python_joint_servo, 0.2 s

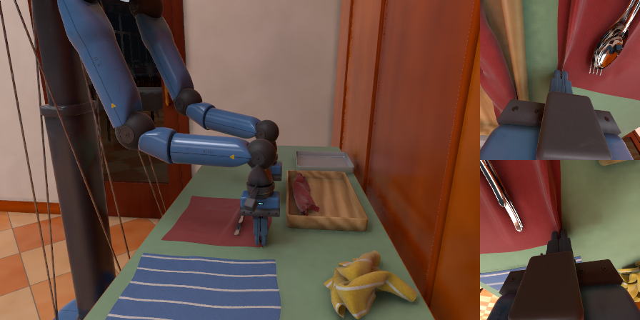R joints 4 13 75 0 -87 -94, 516 -247 16, 2 0 -100, 100 -1 2, 6. L joints -26 22 62 0 -83 -64, 518 4 16, 1 0 -100, -100 0 -1, 2. Torso joints 728. Base. Camera 568 -1043 468, -12 95 -29, 99 13 -1
right.servo_j([0.072, 0.225, 1.315, -0.002, -1.523, -1.637])
right.gripper.move(0.006)
left.servo_j([-0.454, 0.384, 1.082, -0.009, -1.453, -1.120])
left.gripper.move(0.002)
torso.move(0.728)
base.move(0.000, 0.000, 0.000)

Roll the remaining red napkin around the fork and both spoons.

right.servo_j([0.076, 0.169, 1.433, 0.005, -1.543, -1.641])
right.gripper.move(0.003)
left.servo_j([-0.468, 0.331, 1.206, -0.027, -1.487, -1.106])
left.gripper.move(0.005)
